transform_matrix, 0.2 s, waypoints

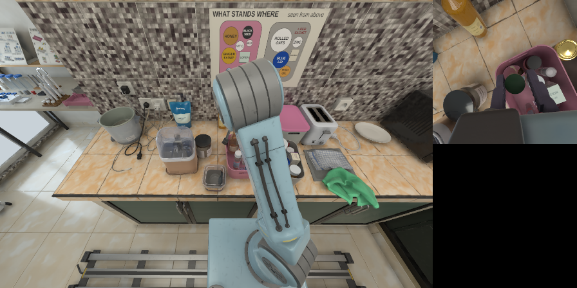R 583 96 1045, 57 -14 -81, -23 -97 1, 34. Base. Head 0 49. Camera 18 185 1557, 66 0 -75, 0 -100 0
matrix: 0.789 -0.234 0.567 0.583 -0.187 -0.972 -0.142 0.096 0.585 0.006 -0.811 1.045; gripper: 0.034
base: 0.000 0.000 0.000
head: 0.000 0.849

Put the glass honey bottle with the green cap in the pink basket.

matrix: 0.789 -0.234 0.569 0.588 -0.186 -0.972 -0.141 0.098 0.586 0.005 -0.810 1.069
